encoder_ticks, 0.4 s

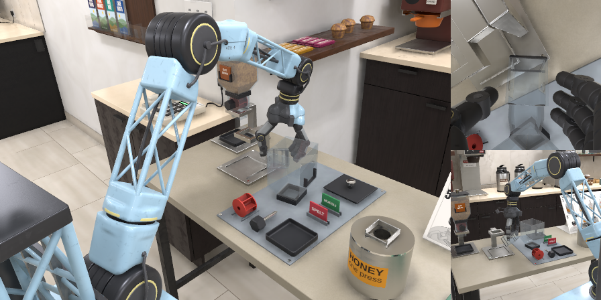R joints -5 29 -4 88 11 67 41, 751 70 87, -6 14 -99, 72 -68 -14, 79, tips 0 -52 176, 30 50 178, 0 50 178, -30 50 178. Torso joints 254. Base. Camera -205 -549 697, 66 59 -47, 64 -77 -6
1987,2374,2002,3047,2173,2815,2511,79,0,-52,176,30,50,178,0,50,178,-30,50,178,254,0,0,2048

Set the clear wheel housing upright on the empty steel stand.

1986,2377,2002,3053,2174,2804,2511,74,0,-48,176,30,46,178,0,46,178,-30,46,178,255,0,0,2048
